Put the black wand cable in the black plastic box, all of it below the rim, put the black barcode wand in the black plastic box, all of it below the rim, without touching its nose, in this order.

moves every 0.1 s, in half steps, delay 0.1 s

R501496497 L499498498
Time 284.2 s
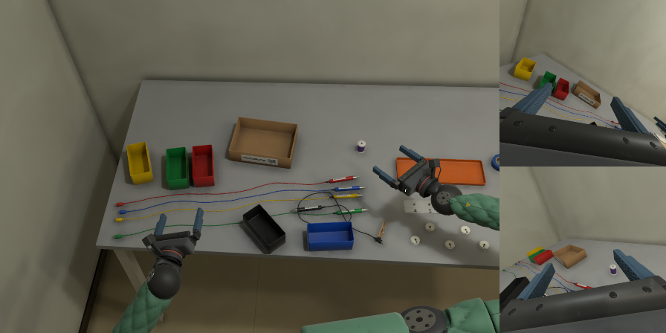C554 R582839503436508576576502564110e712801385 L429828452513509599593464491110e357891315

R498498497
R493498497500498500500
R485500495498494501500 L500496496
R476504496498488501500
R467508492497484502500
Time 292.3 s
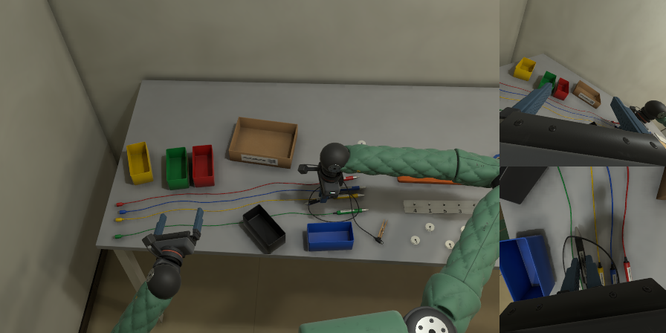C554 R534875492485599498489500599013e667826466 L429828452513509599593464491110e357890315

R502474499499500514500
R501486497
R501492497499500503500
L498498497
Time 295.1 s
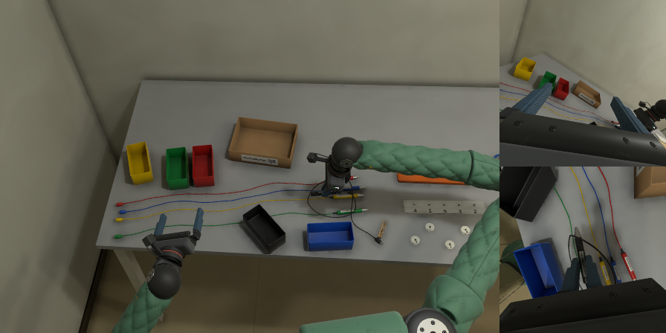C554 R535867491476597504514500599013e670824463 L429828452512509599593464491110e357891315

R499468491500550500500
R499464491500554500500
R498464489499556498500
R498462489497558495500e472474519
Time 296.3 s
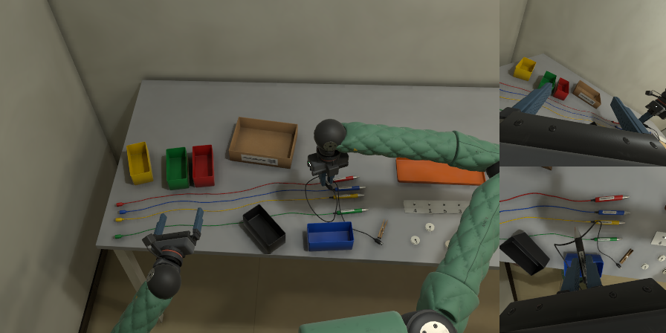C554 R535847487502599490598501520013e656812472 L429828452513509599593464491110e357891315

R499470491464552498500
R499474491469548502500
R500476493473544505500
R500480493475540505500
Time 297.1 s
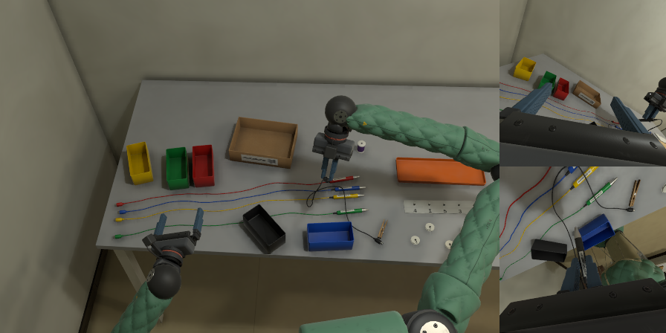C554 R535839485482588457592500461013e662815469 L429828452513509599593464491110e357891315

hold
hold
hold
hold
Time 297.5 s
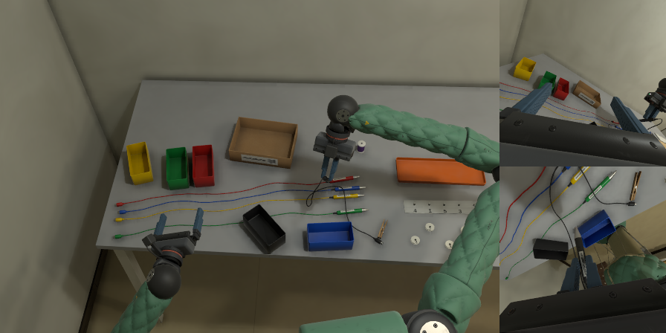C554 R534839485481588456591500459013e662815469 L429828452513509599593464491110e357891315

hold
hold
hold
hold
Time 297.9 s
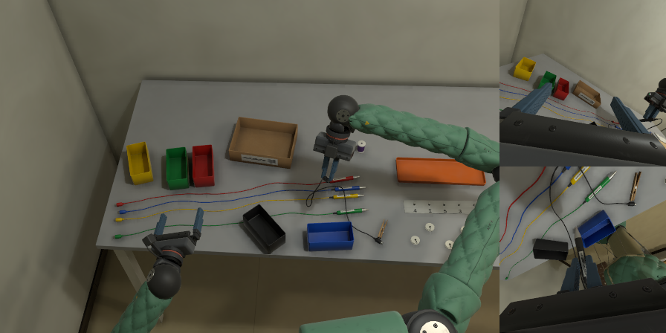C554 R535839485481588457591500460013e662815469 L429828452513509599593464491110e357891315

hold
hold
hold
hold
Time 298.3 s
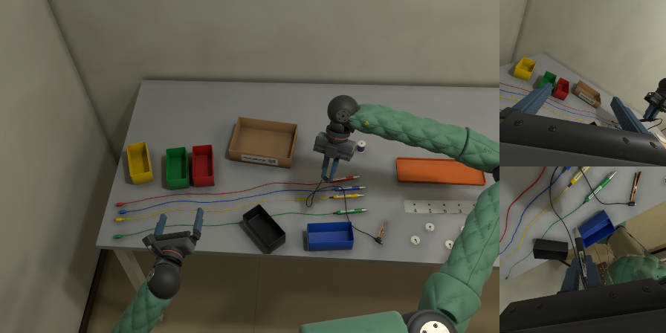C554 R535839485481588457591500460013e662815469 L429828452513509599593464491110e357891315

hold
hold
hold
hold
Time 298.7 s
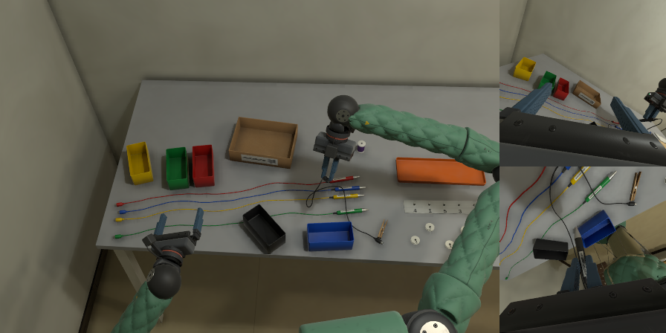C554 R535839485481588457591500460013e662815469 L429828452513509599593464491110e357891315

hold
hold
hold
hold
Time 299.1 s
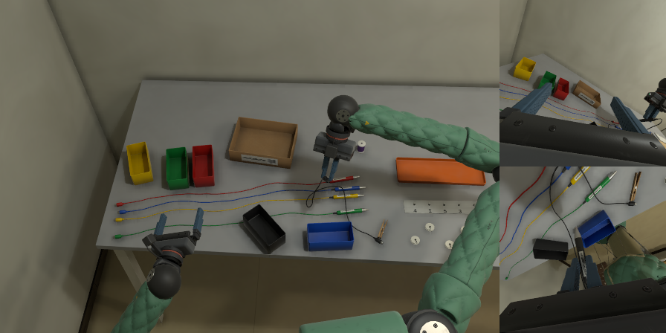C554 R535839485481588457591500460013e662815469 L429828452513509599593464491110e357891315

hold
R499488498502496503500 L498496497500500500460
R495480499503490510500 L498496497500500500460
R492462498506480517500 L500498496500500500460
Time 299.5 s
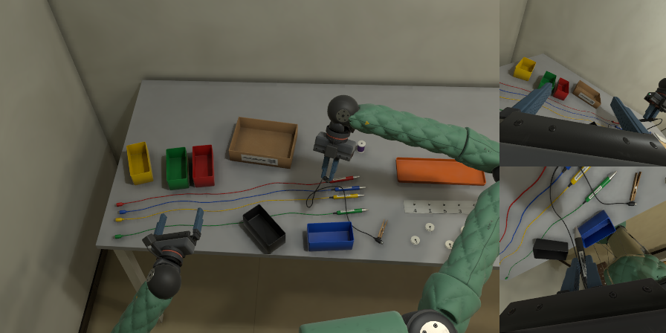C554 R534838485481588457592501461013e662815469 L429828452513509599593464491110e357891315

R489448497507470524500e490490506 L501498497500500500460
R488428496510462532500e485484506 L499498498502500499480
R487418494511456538500
R489408490515452540500 L500498496500500500500
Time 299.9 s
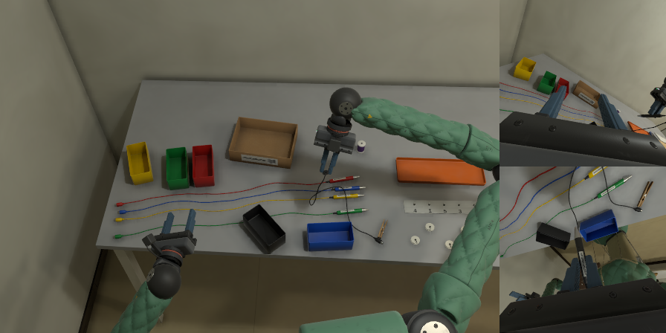C554 R532827485474586457596521483013e661813469 L429828452513508599593464491060e357891315

R493406488515452540500
R495402484517452541500
R499402482519454540500e487486505
R502400480520454542500e489486504
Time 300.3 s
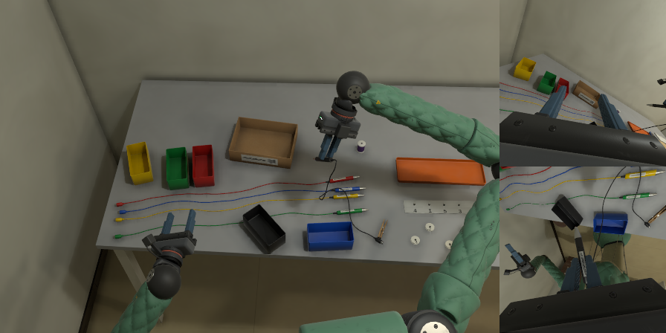C554 R531805483463582456583550524013e660811469 L429828452513509599593464491060e357891315

R506398478520454542500e489486504
R509400476522456540500e490488503
R513394471525456541500 L501498497
R516396469526458540500 L510494497497500502500
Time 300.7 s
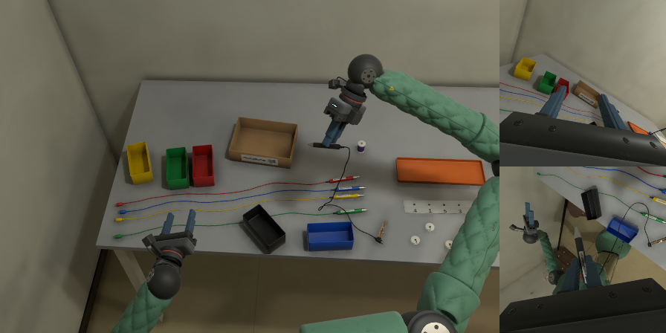C554 R533788479455578456558563552013e660808469 L429828452513509599593464491060e357891315

R520394467526458540500 L522492494494498506500
R524396467529460541500 L546486491487498510500
R526396466529460541500e494486501 L566482489480498514500
R531394463532460542500e496484500 L582476486474498518500e504440612
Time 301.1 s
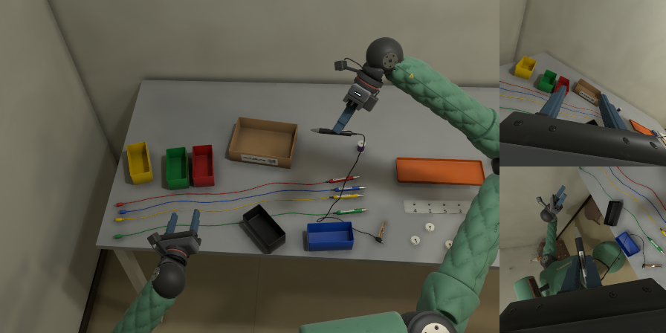C554 R538764472445572457515559579013e659806468 L438826451511518598595470495060e356885326

R535398461531462540500e494484501 L587478483470498520500e509432625
R541396459534462541500e494490501 L594476481468500521500
R543398458535464539500e492490502 L594476481468500521500
R544402460535466539500e490488503 L589474482470500520500
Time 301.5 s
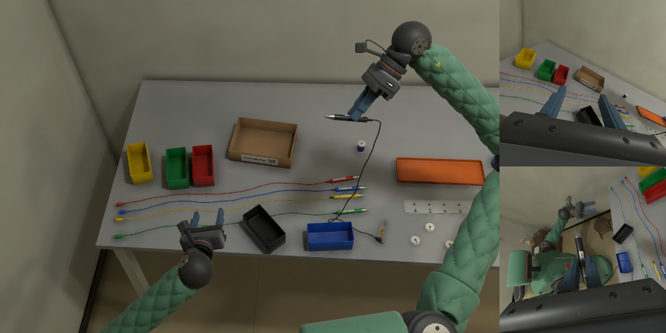C554 R546744465438565457478538590013e659803468 L456822448506539592599484501060e359869352

R547402458537466538500e492488502 L591474481470502520500
R545416462532470534500e492490502 L584476480471502517500
R538430466529476529500e494490501 L578478482473502514500e541402592
R525452476521484520500e496494500 L556484485481502511500e526412555
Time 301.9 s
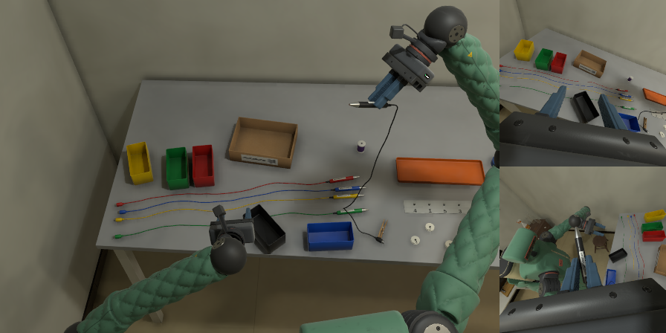C554 R556727458431559458453508588013e658799467 L474818445500557582600497502060e368848375

R515470482512490512500 L533488489488502507500e510438524
R504484488506494506500 L512494493e504472507
R499492494
hold
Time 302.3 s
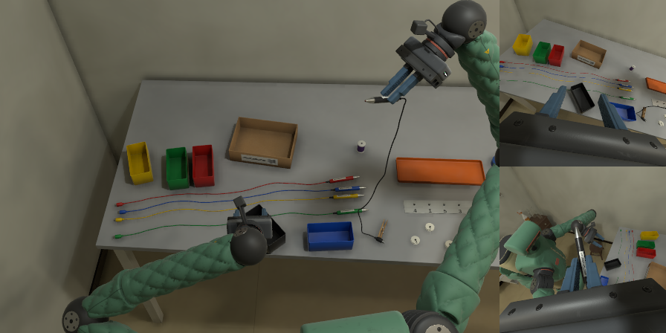C554 R558723456429557458449499586013e658798467 L478817444499561579600500501060e369839378

L501498497
hold
hold
R499496494 L500496496
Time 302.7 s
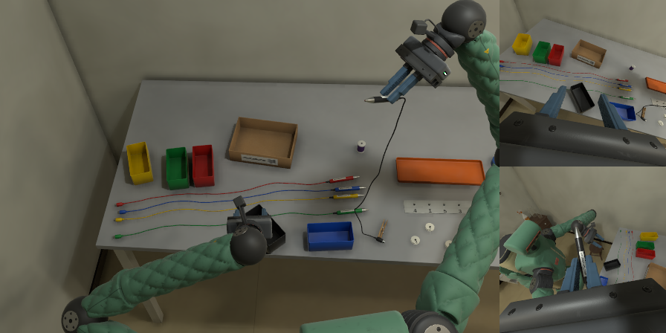C554 R558723456429557458449500586013e658799467 L479817444499561579600500501060e370839379

L499494494
hold
L500496496
hold
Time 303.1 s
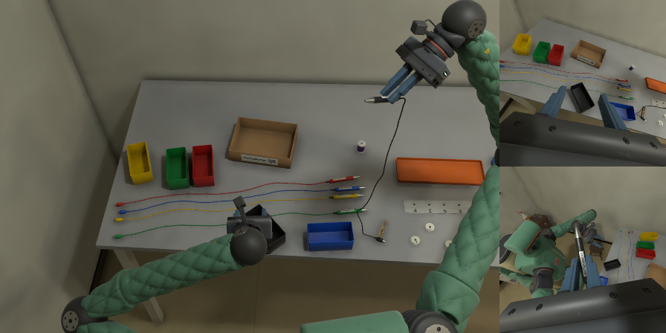C554 R557723456430557458449500586013e658798467 L478816443499561579600500501060e369839378

hold
hold
hold
hold
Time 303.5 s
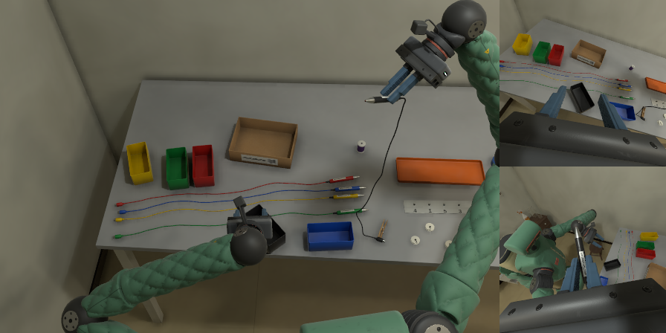C554 R558723456430557458449500586013e658799467 L479816443499561579600500501060e370839379

hold
hold
hold
hold
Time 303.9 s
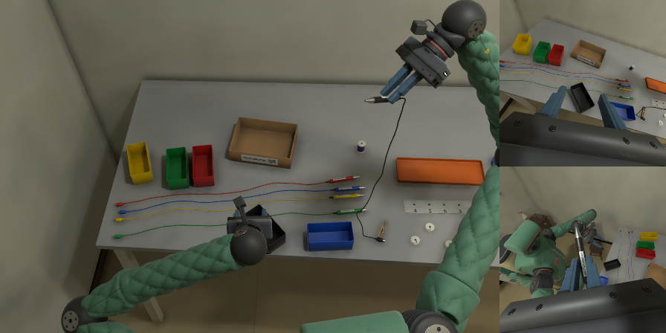C554 R558723456430557458449500586013e658798467 L479816443499561579600500501060e370839379

hold
hold
hold
hold
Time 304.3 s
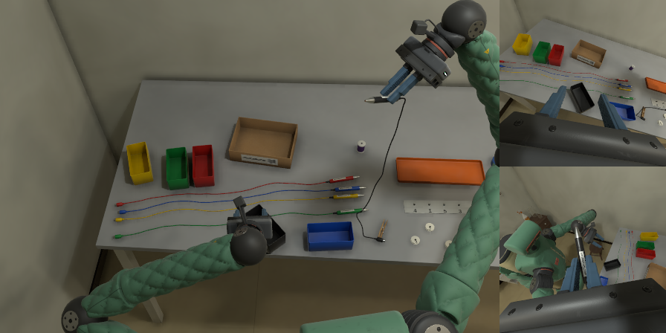C554 R558723456430557458449500586013e658798467 L479816443499561579600500501060e370839379

hold
hold
hold
hold
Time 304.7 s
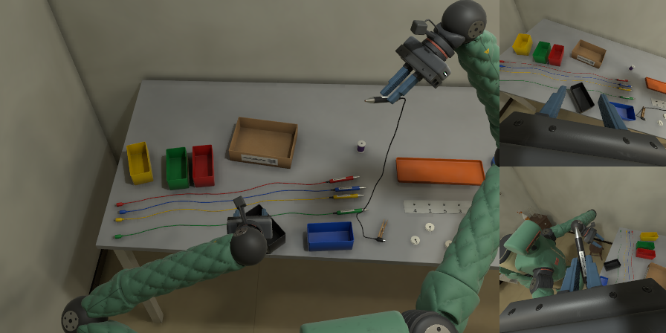C554 R558723456430557458449500586013e658798467 L479816443499561579600500501060e370839379

hold
hold
hold
hold
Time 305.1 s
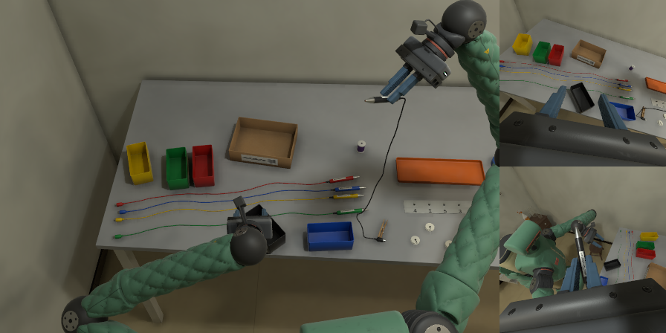C554 R558723456430557458449500586013e658798467 L479816443499561579600500501060e370839379

hold
hold
hold
hold
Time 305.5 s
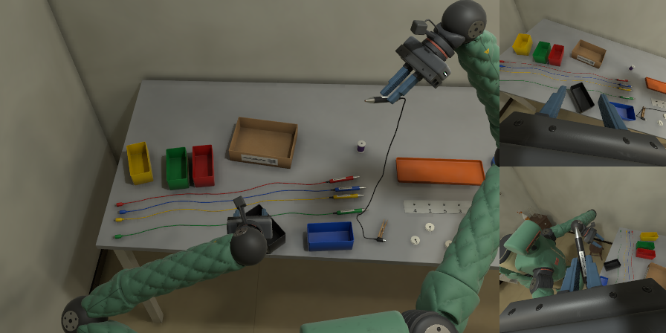C554 R558723456430557458449500586013e658798467 L479816443499561579600500501060e370839379

hold
hold
hold
hold
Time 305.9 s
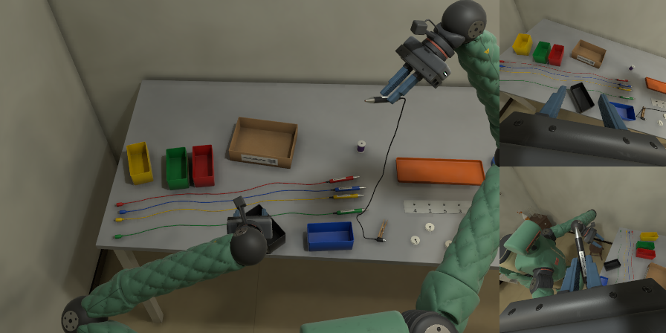C554 R558723456430557458449500586013e658798467 L479816443499561579600500501060e370839379

hold
hold
hold
hold
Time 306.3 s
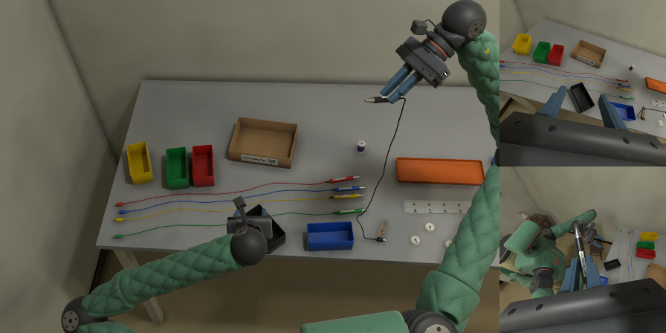C554 R558723456430557458449500586013e658798467 L479816443499561579600500501060e370839379

hold
hold
hold
hold
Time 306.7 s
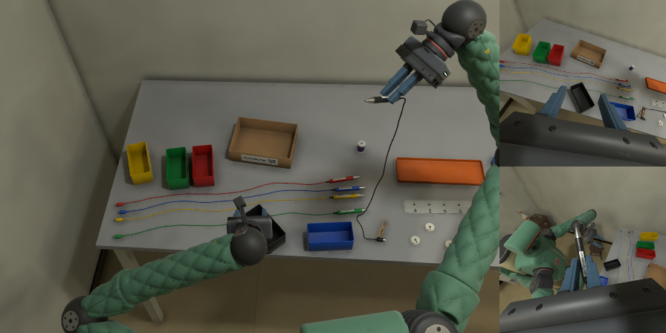C554 R558723456430557458449500586013e658798467 L479816443499561579600500501060e370839379

hold
hold
hold
hold
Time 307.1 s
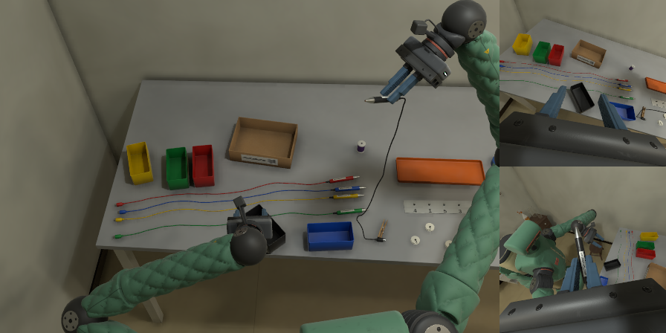C554 R558723456430557458449500586013e658798467 L479816443499561579600500501060e370839379

hold
hold
hold
R505486492
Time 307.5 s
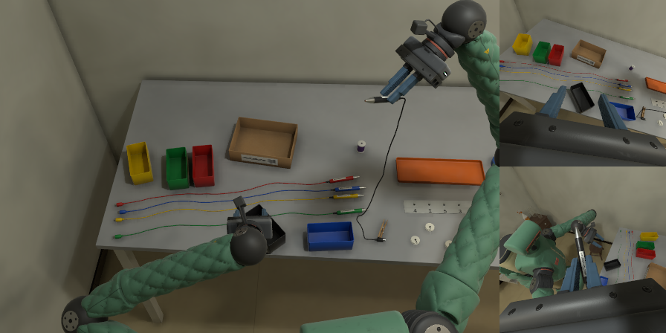C554 R558723456430557458449500586013e658798467 L479816443499561579600500501060e370839379

R514474489
R526460485
R533454480
R536458478
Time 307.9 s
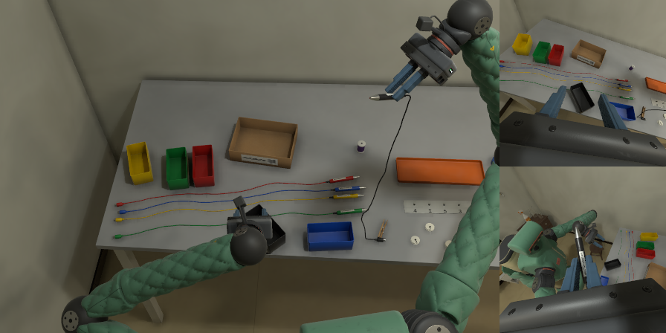C554 R562716454430557458449500586013e657795467 L479816443499561579600500501060e370839379

R537460480
R529456483
R518446487
R507430491e467456503
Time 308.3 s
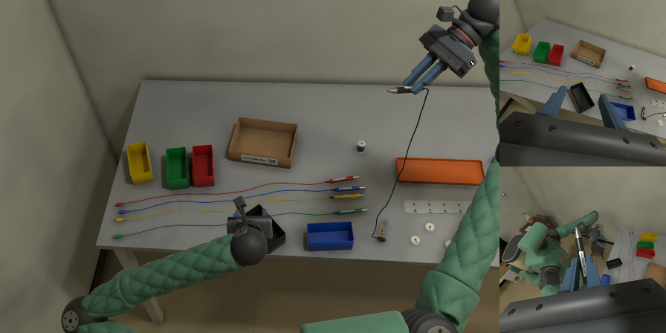C554 R568709452429557458449500586013e655790466 L479816443499561579600500501060e369839378

R499422494
R491418493
R482424497
R464442503
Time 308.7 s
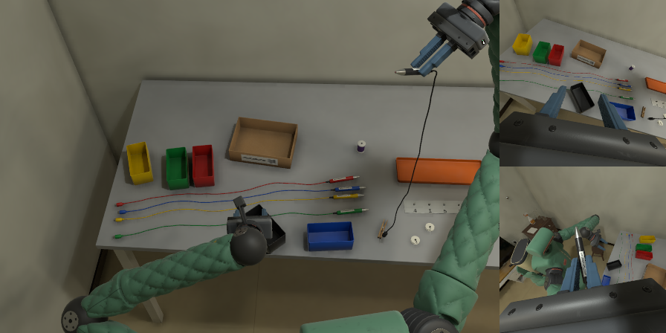C554 R567692451430557458449500586013e645778467 L479816443499561579600500501060e370839379

R445462505
R419478509
R399492511e448484517
R384498513e441484519
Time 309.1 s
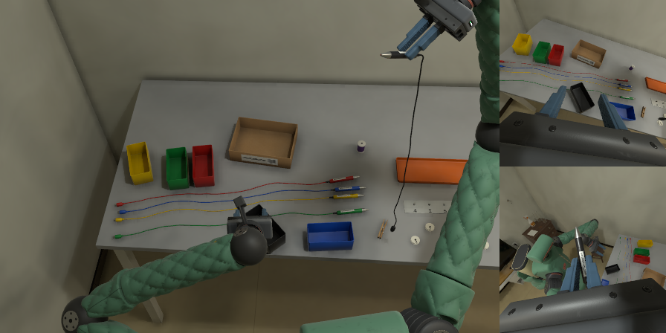C554 R555687454430558458449500586013e635772469 L479816443499561579600500501060e370839379

R377496513e432484519
R377496516e425482519
R374498515
R374498515
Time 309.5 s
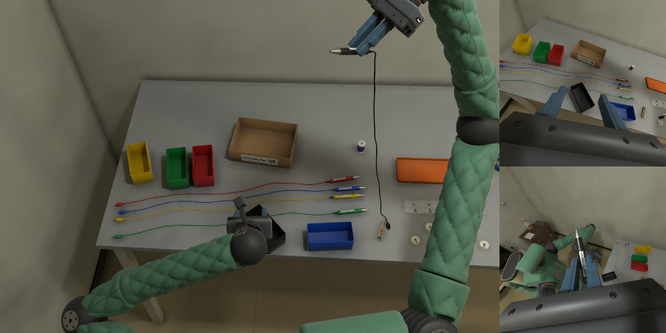C554 R531687458430558458448500586013e620767471 L479816443499561579600500501060e370838379

R374498515
R374496515
R375496514 L501498497
R375498514e413482503 L508498505498498501500e502494503
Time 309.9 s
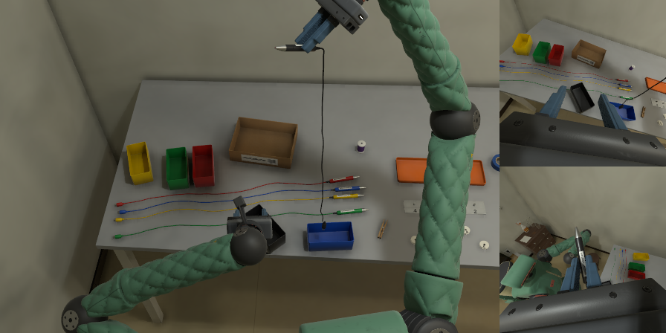C554 R505687462430558458448500586013e603762473 L478816444499561579600500501060e370838379

R378498515 L514500515498494501500
R390496515 L521502527500490500500
R399498511 L528506535499488498500e509440511
R421498508 L527506537499488498500e510418505
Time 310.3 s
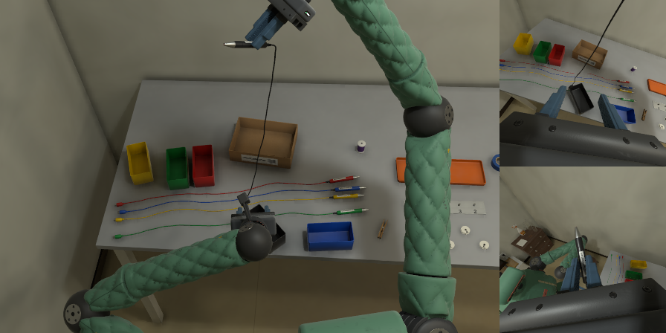C554 R478688466430558458448500586013e587758472 L483818449495562578600500507060e373831383

R443496502 L525502534500488500500e516448516
R468496498 L523504526498490501500
R484498500 L517500520
L508498509500496500500
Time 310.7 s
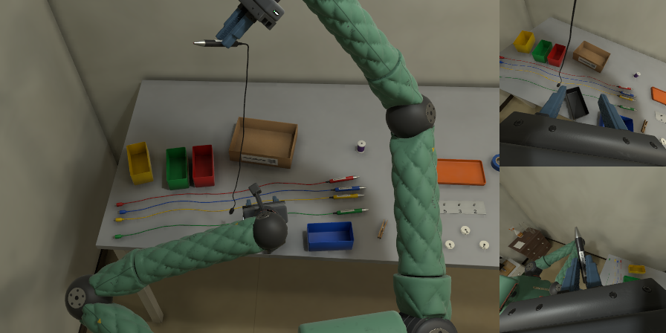C554 R470687467430557458449500586013e580757471 L487819456489563577599501514060e378822388

L503498501
R499496494
hold
hold
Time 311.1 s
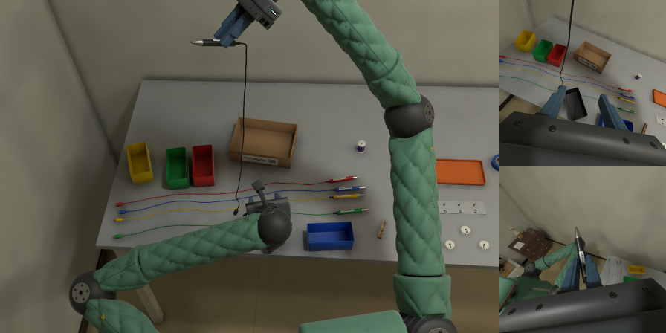C554 R470687467430557458449500586013e580756471 L487819456488563577599500515060e378822389

hold
hold
hold
hold
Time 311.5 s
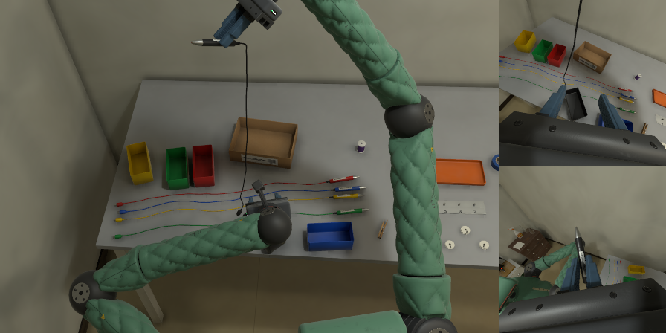C554 R470687467430557458449500586013e580757471 L487819456488563577599500515060e378822389

hold
hold
hold
hold
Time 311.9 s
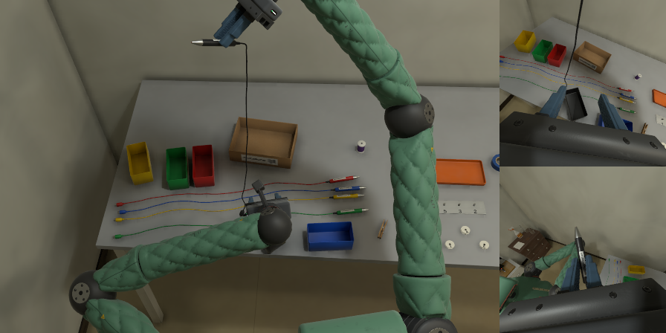C554 R470687467430557458449500586013e580757471 L487819456488563577599500515060e378822389

hold
hold
hold
hold
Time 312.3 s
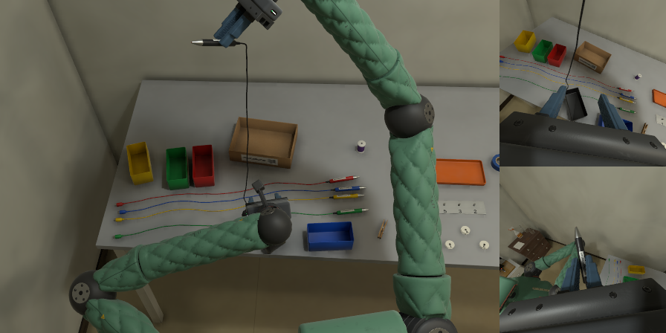C554 R470687467430557458449500586013e580757471 L487819456488563577599500515060e378822389

hold
hold
hold
hold
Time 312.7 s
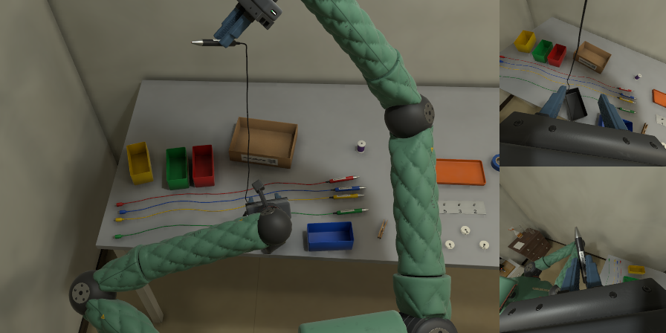C554 R470687467430557458449500586013e580757471 L487819456488563577599500515060e378822389

hold
hold
hold
hold
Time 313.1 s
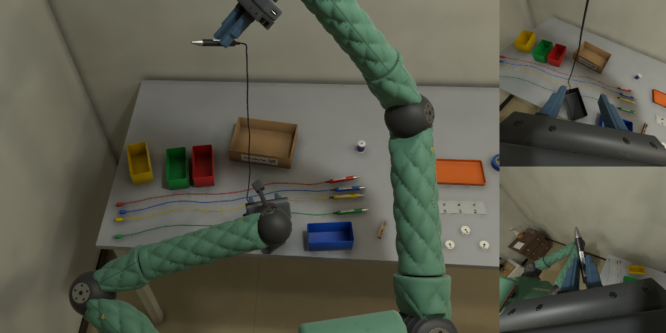C554 R470687467430557458449500586013e580757471 L487819456488563577599500515060e378822389

hold
hold
hold
hold
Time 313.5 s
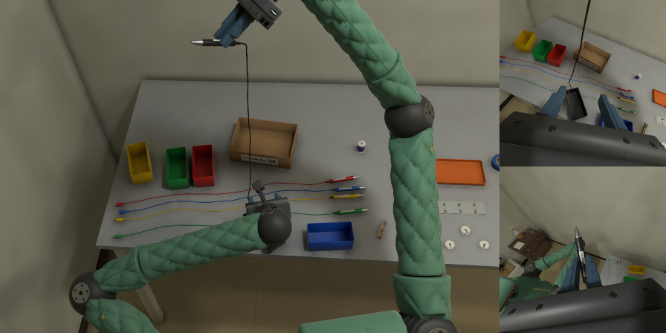C554 R470687467430557458449500586013e580757471 L487819456488563577599500515060e378822389

hold
hold
hold
hold
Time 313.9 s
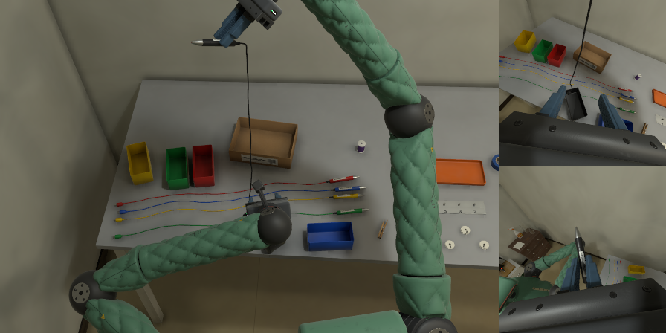C554 R470687467430557458449500586013e580757471 L487819456488563577599500515060e378822389

hold
hold
hold
hold
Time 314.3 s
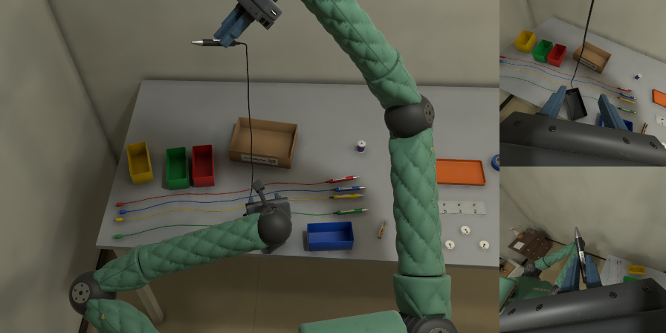C554 R470687467430557458449500586013e580757471 L487819456488563577599500515060e378822389

hold
hold
hold
hold
